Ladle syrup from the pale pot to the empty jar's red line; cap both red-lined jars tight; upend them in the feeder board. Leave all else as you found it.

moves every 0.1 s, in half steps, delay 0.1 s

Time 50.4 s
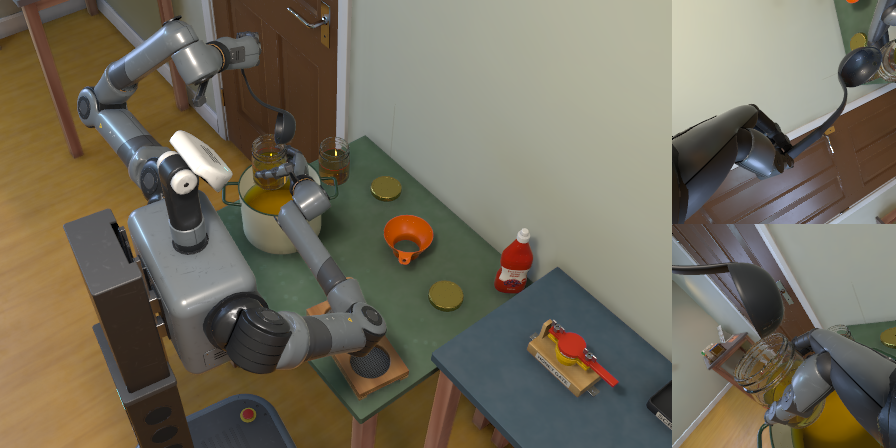C549 R461849610418534545549504587084t512499624i528599625m506600625r483599621e515846481 L447767617480540590402493482001t515463624i524445625m506445624r487447619e369794597

R501498493 L565492511492498529500
R499498485 L576490512491498534500
R492498468e509508479 L579490513492496536500
R488498452e511516465 L576492512492496536500
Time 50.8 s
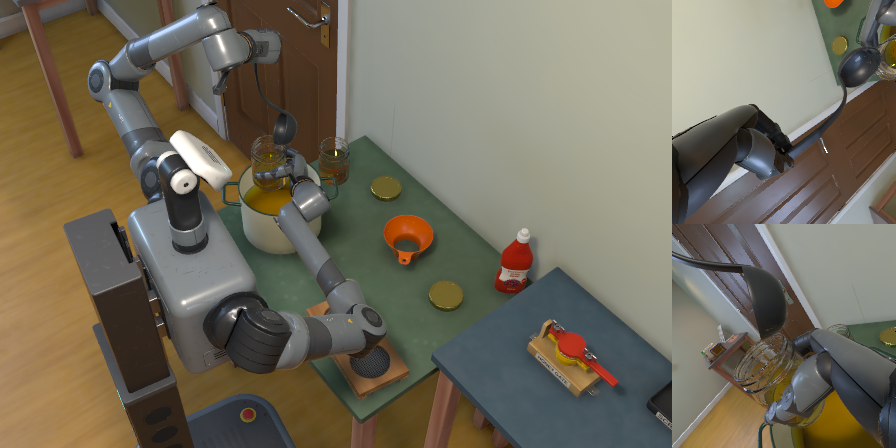C549 R461849609418534545549503587084t512499624i528599625m506600625r483599621e515847480 L458765620471540587406472481001t515463624i524445625m506445624r487447619e380777602

R486496439 L575496510493498535500
R485496433 L572506508495498534500
R484496430 L564526501498494535500t506462480m500505498
R483496432 L555546496501494533500
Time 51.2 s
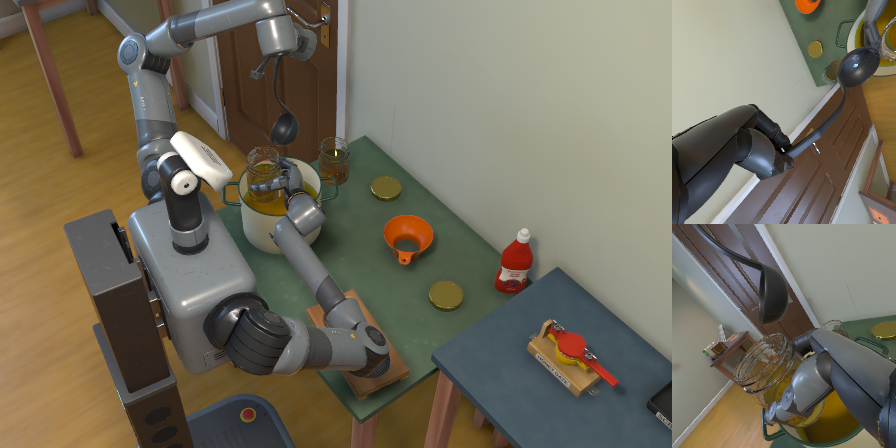C549 R458849597418535546550503587084t512499624i528599625m506600625r483599621e517852470 L474764623458535584417447481001t515463624i524445625m506445624r487447618e400762603

R484496443 L542568494503494528500e559482496
R488498455 L531586495502496521500
R491500473 L521598493503498514500
R495498491 L513606495501500511500
